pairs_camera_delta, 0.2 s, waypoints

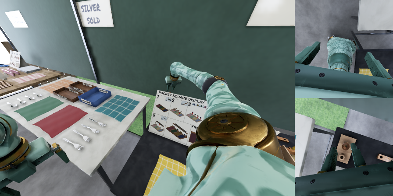R 192 -78 828, -2 58 82, 100 -6 7, 34. L -325 242 311, 0 82 57, 64 -44 63, 110. Base. Head -50 35. Camera 1408, 0 -82 -57

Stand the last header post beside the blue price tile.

R: position x=+0 y=+3 z=+2 | L: position x=+0 y=+0 z=+0 | base forward=+0 left=+0 turn_left=+0.0
